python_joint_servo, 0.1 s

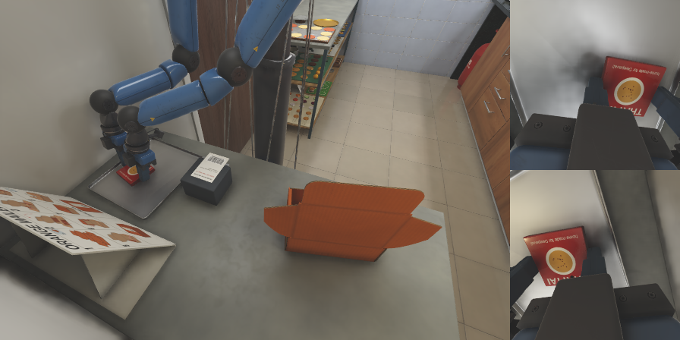R joints 12 2 88 6 -81 -5, 482 -274 19, 19 7 -98, -12 -99 -10, 0. L joints -43 30 47 -2 -66 37, 496 -162 19, 16 -11 -98, -12 -99 9, 0. Torso joints 810. Base. Camera 753 444 610, -58 -36 -73, -51 86 -2
right.servo_j([0.204, 0.038, 1.537, 0.110, -1.407, -0.079])
right.gripper.move(0.000)
left.servo_j([-0.747, 0.532, 0.827, -0.030, -1.160, 0.640])
left.gripper.move(0.000)
torso.move(0.810)
base.move(0.000, 0.000, 0.000)

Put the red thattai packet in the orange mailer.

right.servo_j([0.203, 0.039, 1.542, 0.117, -1.415, -0.079])
left.servo_j([-0.751, 0.531, 0.834, -0.023, -1.161, 0.639])
